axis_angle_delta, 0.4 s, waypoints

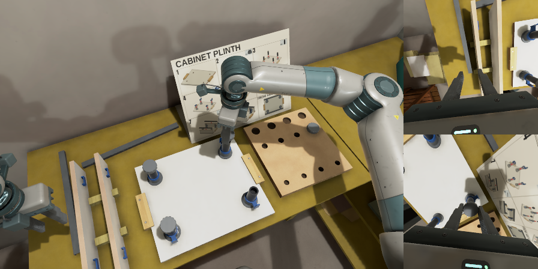R 619 -120 143, 0 0 -100, 77 -64 0, 44. L 532 423 168, 0 0 -100, 0 -100 0, 44. Base. Camera 245 114 817, 50 -19 -84, -37 -93 -1

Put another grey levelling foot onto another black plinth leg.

right position: 0.0 0.1 -0.4; rotation: 0.09 0.04 1.00 1.4; gripper: 3.4
left position: 0.0 0.0 0.0
base: 0.0 0.0 0.0
